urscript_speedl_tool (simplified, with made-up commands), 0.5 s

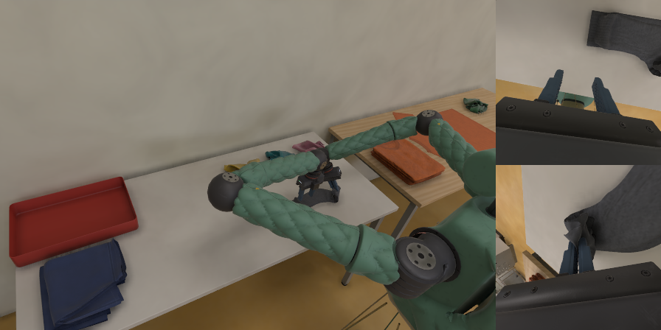R 548 1131 1192, 52 84 -18, -79 55 27, 4. L 350 1028 1029, 0 100 0, 87 0 49, 50. Base. Camera 1990, 6 65 76, 100 -9 0

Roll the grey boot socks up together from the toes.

right: speedl(in_tool([-0.001, 0.043, 0.001, 0.42, 0.00, 0.00]), a=5)
right: rq_move(251)
left: speedl(in_tool([0.000, -0.001, 0.000, 0.00, 0.00, 0.00]), a=5)
left: rq_move(140)
set_base([0.000, 0.000, 0.000])
